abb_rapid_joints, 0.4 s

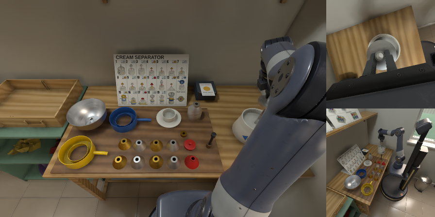R joints 25 24 78 -24 69 -109, 459 -282 256, 0 -41 -91, -100 0 1, 24. Torso joints 436. Base. Head 0 48. Camera 20 153 680, 67 0 -74, 0 -100 0
MoveAbsJ [25.5,23.7,77.9,-23.7,69.3,-108.9], vmax, fine, tool0;
g_MoveTo 23.5;
Set_torso [436.3];
Set_base [0.0,0.0,0.0];
Set_head [0.2,47.9];

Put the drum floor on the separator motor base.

MoveAbsJ [26.9,24.5,77.6,-23.7,68.1,-110.0], vmax, fine, tool0;
g_MoveTo 15.7;
Set_head [0.2,48.0];
